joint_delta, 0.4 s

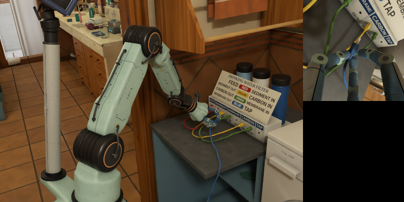R joints -11 25 114 68 -29 26, 581 13 813, 67 -30 -68, -13 -95 28, 12, tips 0 -16 145, 17 10 147, -6 3 148. Torso joints 137. Base. Camera -432 -716 1487, 60 69 -41, 73 -68 -7

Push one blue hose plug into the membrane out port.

R514615347487500512496t500508496i500500500m507489494 B500500500
